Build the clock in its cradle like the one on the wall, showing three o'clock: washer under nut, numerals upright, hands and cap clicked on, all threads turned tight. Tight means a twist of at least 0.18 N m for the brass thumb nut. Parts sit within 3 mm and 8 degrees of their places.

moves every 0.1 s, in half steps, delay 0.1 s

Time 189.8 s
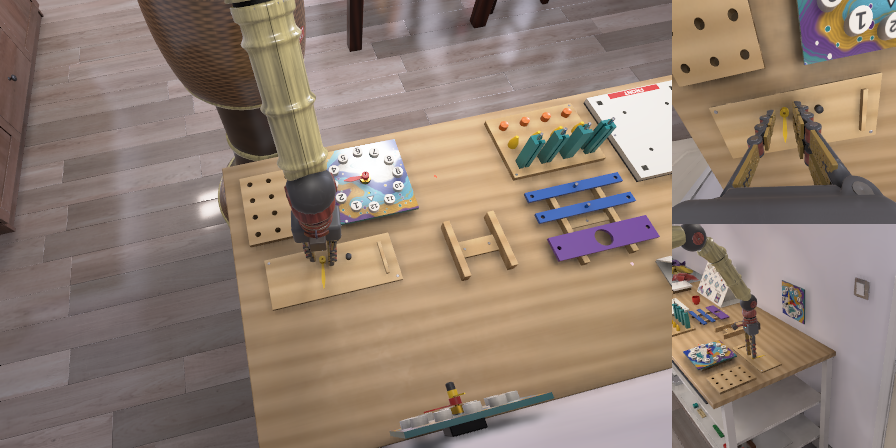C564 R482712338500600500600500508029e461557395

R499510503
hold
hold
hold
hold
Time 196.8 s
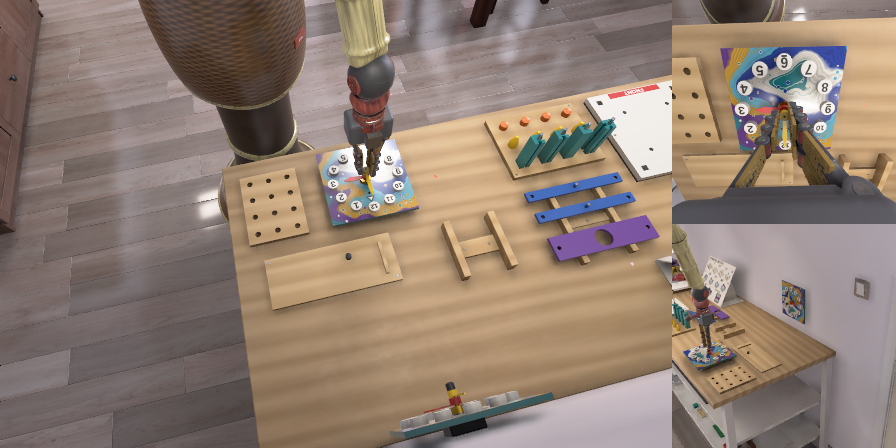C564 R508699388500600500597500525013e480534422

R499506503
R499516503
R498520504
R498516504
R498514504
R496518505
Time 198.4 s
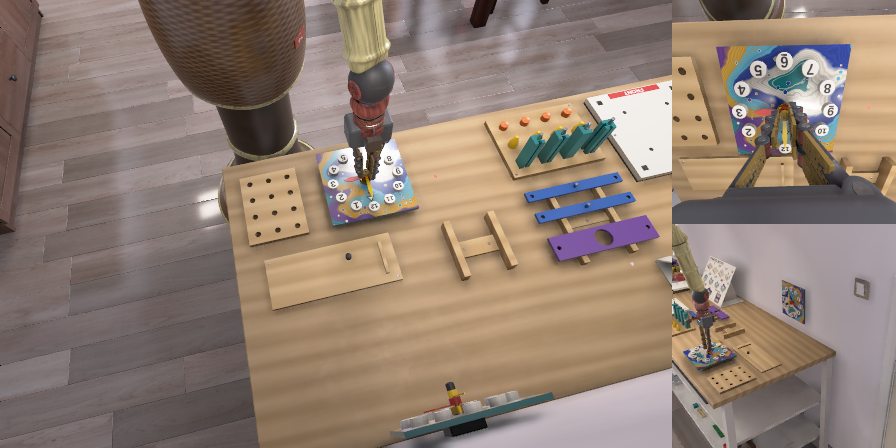C564 R508702388500600500597500525013e481537421

hold
hold
R498492501
R498478501
R499466498
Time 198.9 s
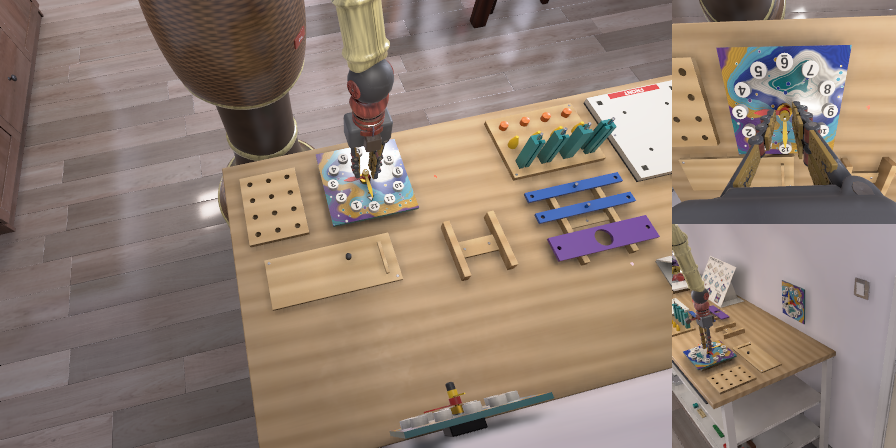C564 R508702389500600500597500525027e481536421

R496464486
R491474468
R484484434
R479492402
R474496379
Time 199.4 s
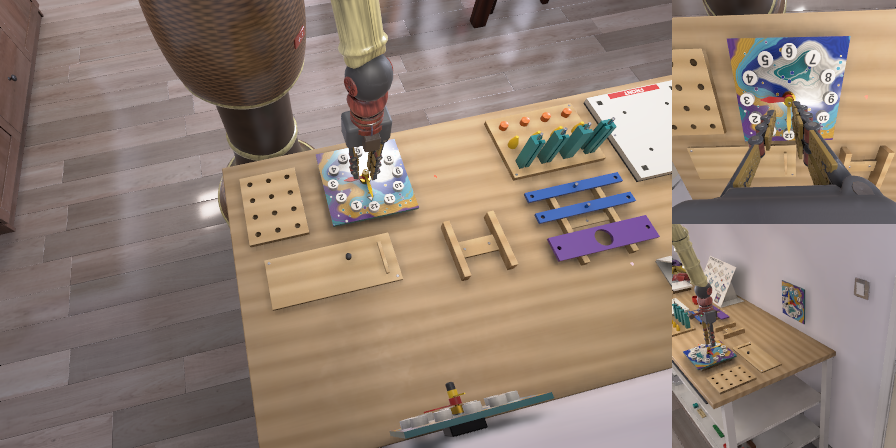C564 R506696382500600500597500525027e478533420

R470498369
R470502369
R472510375
R476534401
R483556430
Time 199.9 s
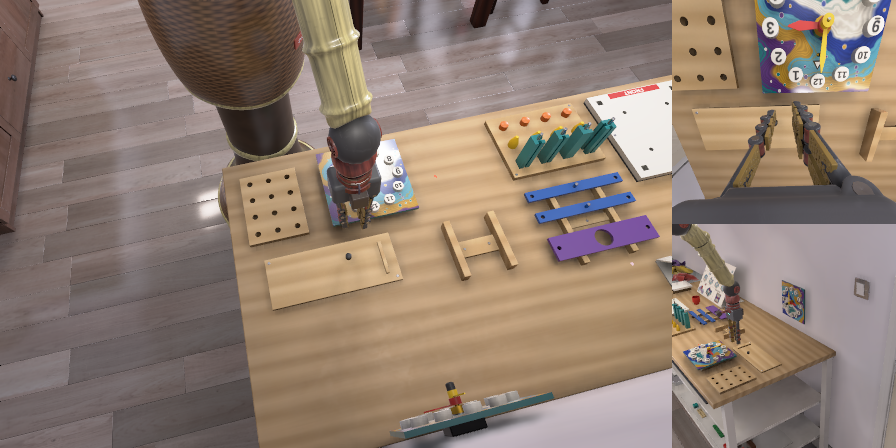C564 R499697350500600501597499525027e470543405

R491558468498498501500
R497540488
R500518500
R499508506
hold
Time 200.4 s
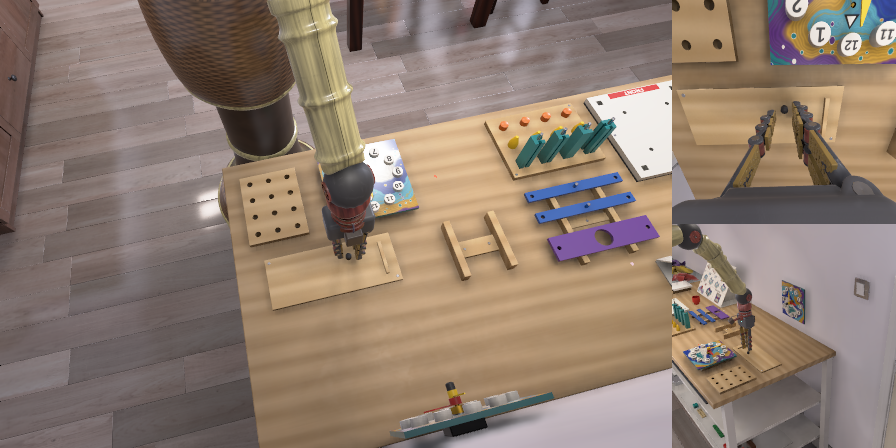C564 R497709340500600501597500525027e469556398

hold
hold
R499508503
R499518503
R499526503
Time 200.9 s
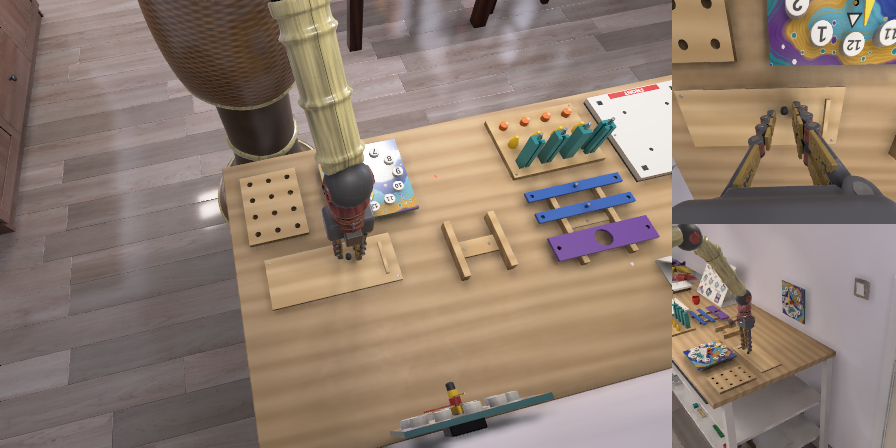C564 R497710340500600500597500525027e469557398

R500524500500500500474
R499514503
hold
hold
R498496504
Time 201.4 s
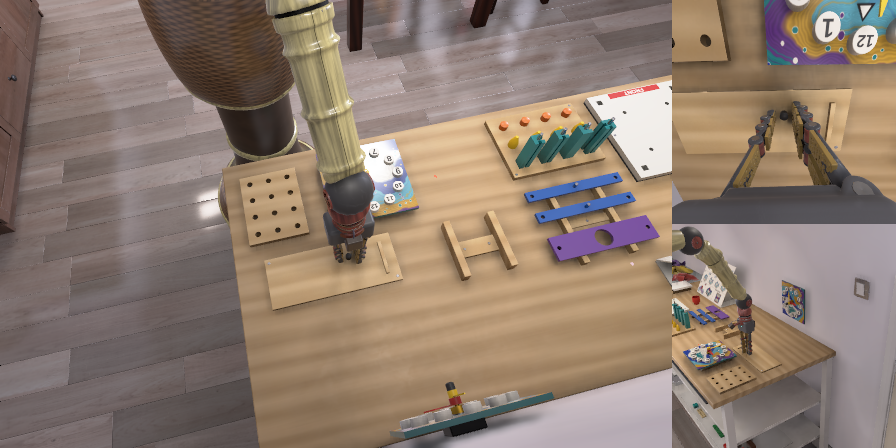C564 R497715340500600500597500525026e470562397

hold
hold
hold
hold
hold
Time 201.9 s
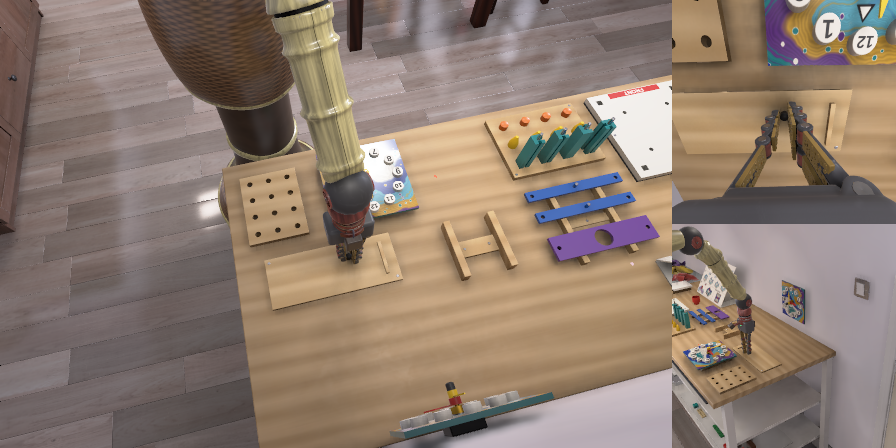C564 R497715340500600500597500525012e470562397

R498494501
R499480503
R500460507
R504430524
R509410547
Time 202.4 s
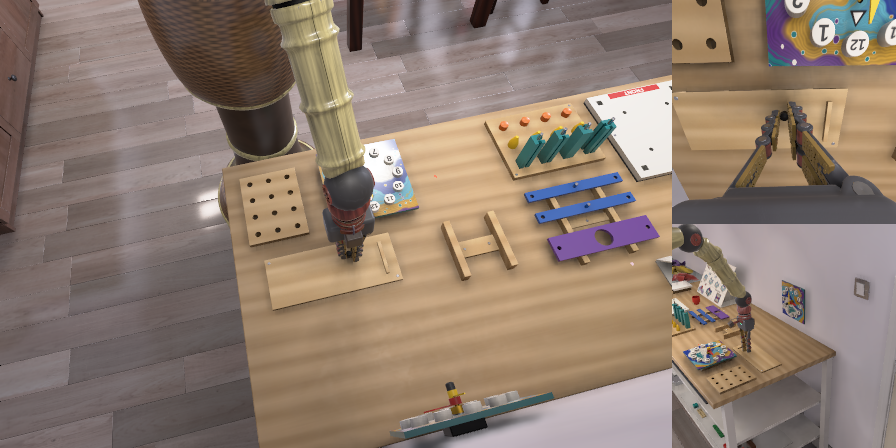C564 R497711340500600500597500525012e470559398

R516402580
R522410607
R526436628
R528464632
R527488630
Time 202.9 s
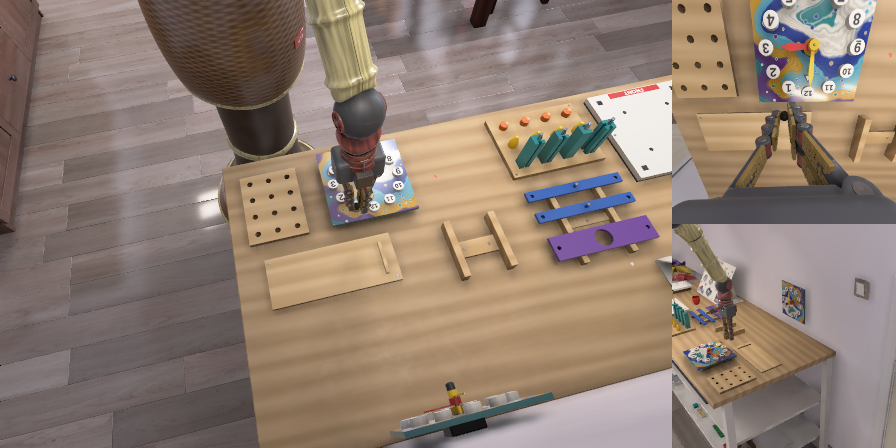C564 R502691363500600499597500525012e472535412

R526498621
R518506598
R512512571
R506520539
R504524517
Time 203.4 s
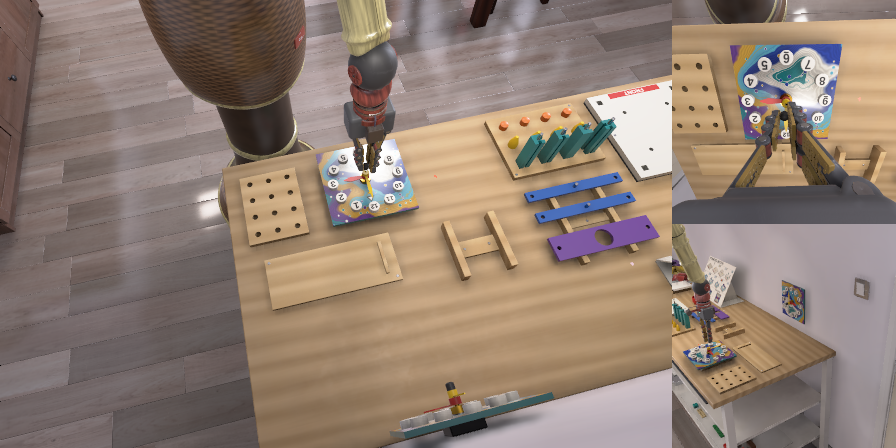C564 R508692387499600500597501525012e478529424

R500518504
R497508502
hold
R498496504
hold
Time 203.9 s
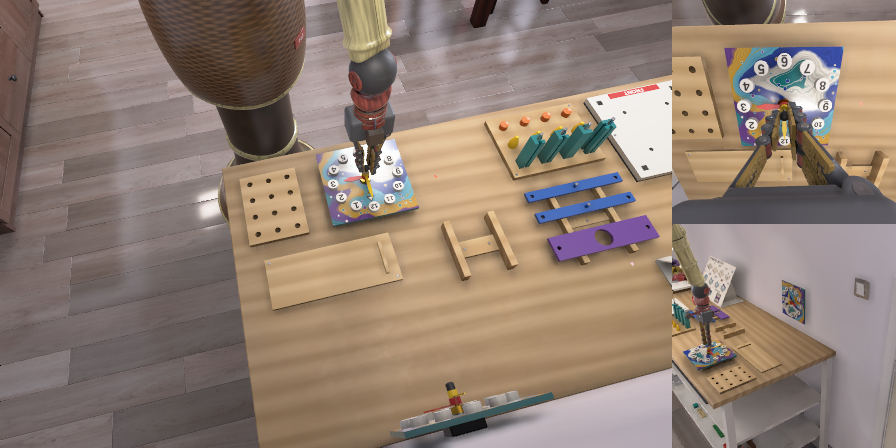C564 R508696388500600500597500525012e479532423

hold
hold
hold
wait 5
R498500504
R497502507
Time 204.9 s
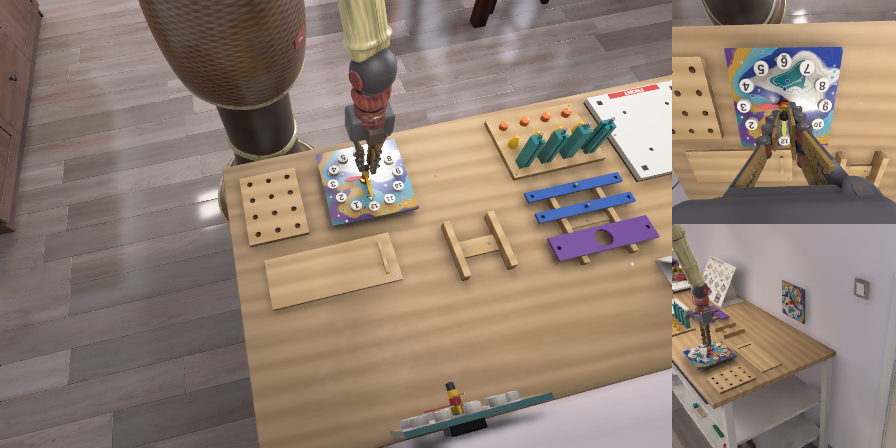C564 R508696388500600500597500525012e480532423

R497506507
R499506506
R499508503
R498508501
hold
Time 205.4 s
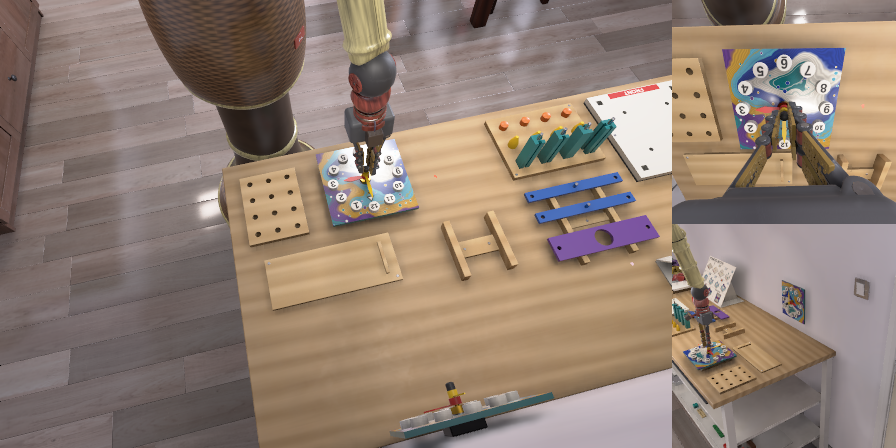C564 R508698389500600500597500525012e480533423

hold
R499496503
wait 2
R498504504
R498510504
R496514505
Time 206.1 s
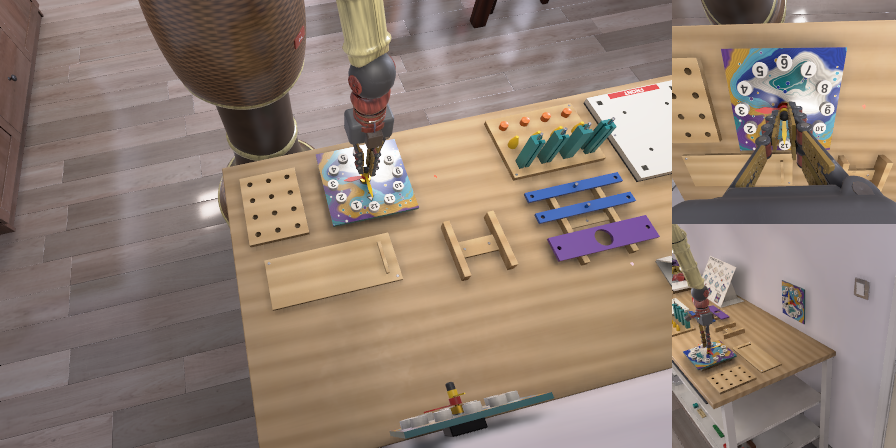C564 R508699389500600500597500525012e480534422

R496520505
R496520505500500500500
hold
hold
R496514505
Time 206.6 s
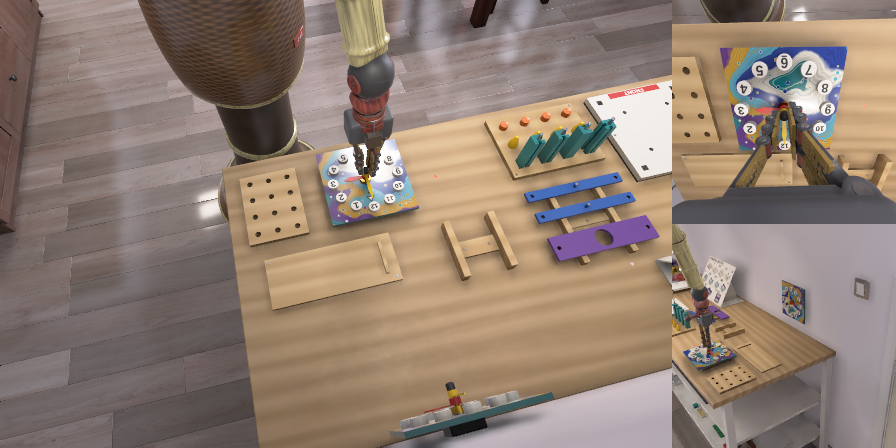C564 R508699389500600499597500525012e481535422

R498508504
R498502504
R499498503500500500511
hold
hold
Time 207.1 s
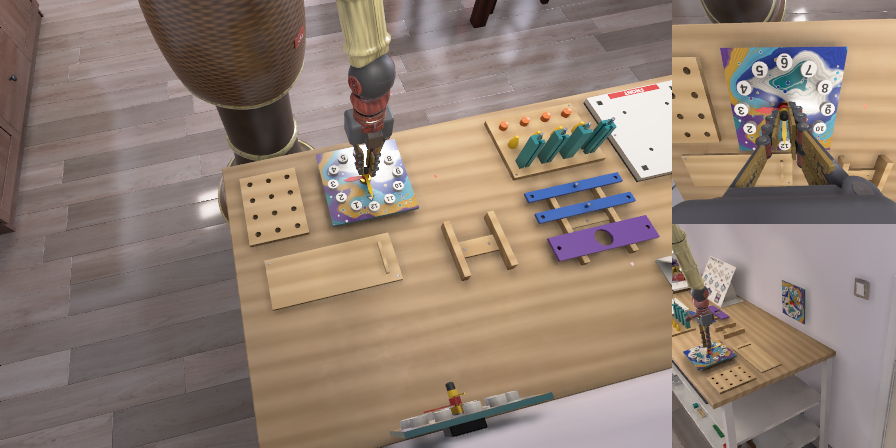C564 R508699389500600500597500526012e481535422

hold
hold
hold
R497494502500500500540
R497486502500500500540
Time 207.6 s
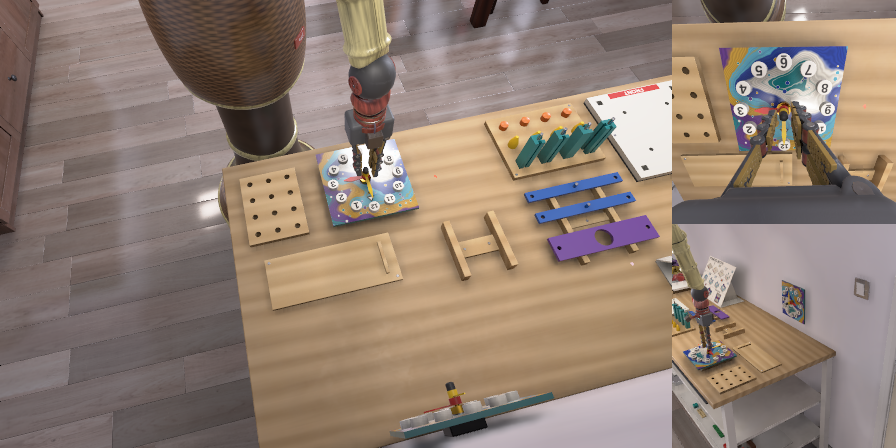C564 R508700389500600500597500526023e481535422

R499472503500500500540
R499450503500500500540
R499430503500500500540
R499414503500500500538
R498408504
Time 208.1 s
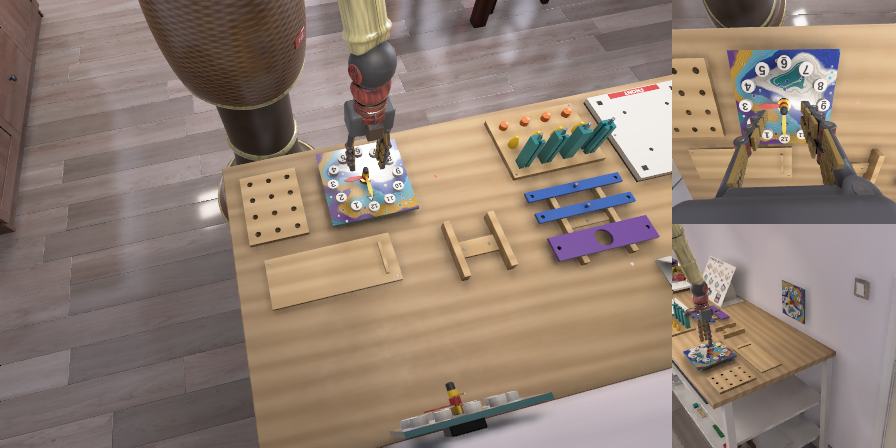C564 R508691389500600500597500526059e478528425

R498410501
R498420501
R499442503
R499462503
R501480502
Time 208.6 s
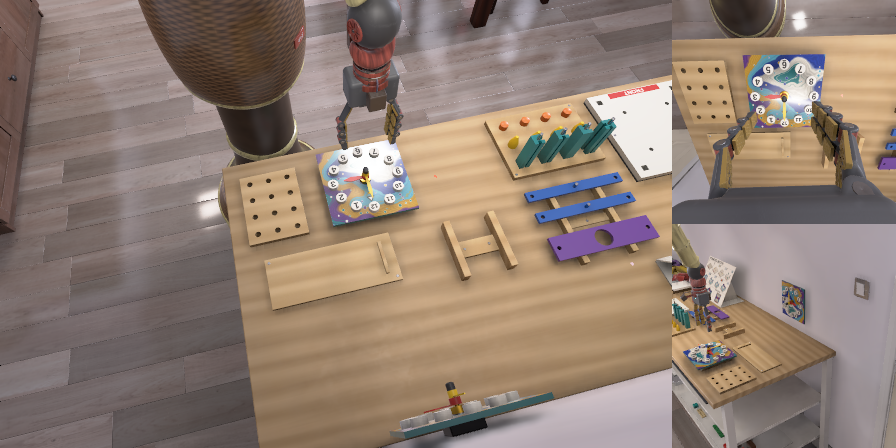C564 R508672389500600500597500526088e472514433

hold
hold
hold
hold
hold
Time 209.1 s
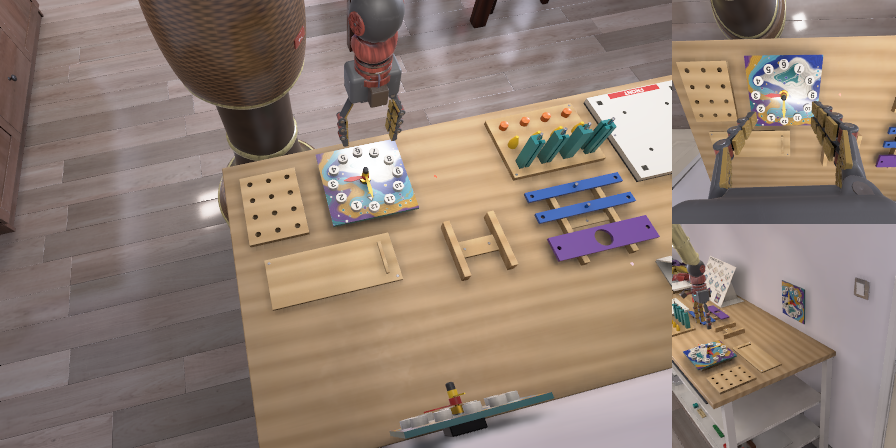C564 R508670389500600500597500526088e471513434

hold
hold
hold
hold
hold
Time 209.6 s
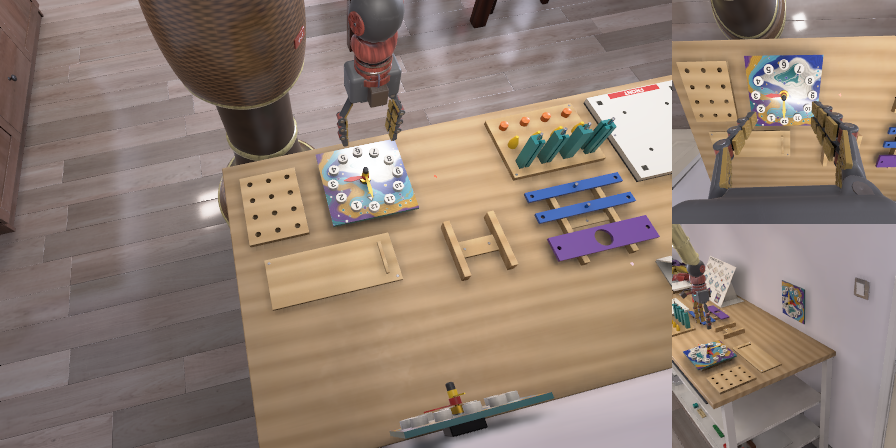C564 R508670389500600500597500526088e471513434

done
